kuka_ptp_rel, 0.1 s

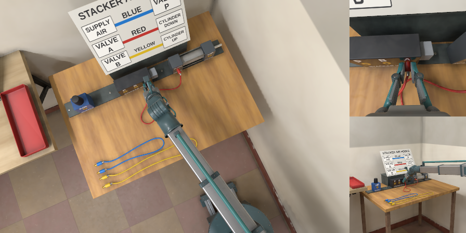R joints -11 82 188 191 -13 -38 19, 1027 163 63, 71 0 -70, 0 -100 0, 14. Torso joints 580. Base. Camera 693 171 1090, 14 -6 -99, -41 -91 0

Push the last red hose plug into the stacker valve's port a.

GRIP(0.0)
